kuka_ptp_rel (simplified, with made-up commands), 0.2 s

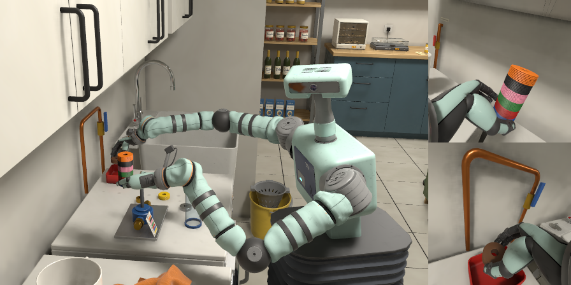R joints 76 67 -63 57 73 -57 107, 729 -483 93, 47 26 -84, 48 -88 -1, 38, tips 12 12 105, 20 62 105, 5 62 105. L joints 66 22 -22 94 39 -77 125, 681 17 227, 47 -78 -40, -86 -51 0, 25, tips 12 -13 104, 13 -63 105, 5 -38 52. Torso joints 197. Base. Camera 642 1286 832, -16 -92 -36, -99 16 2

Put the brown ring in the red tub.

R: PTP_REL {A1 -0.23, A2 0.04, A3 0.04, A4 0.05, A5 0.05, A6 0.33, A7 -0.34}
R: GRIP(22.3)
L: GRIP(9.7)
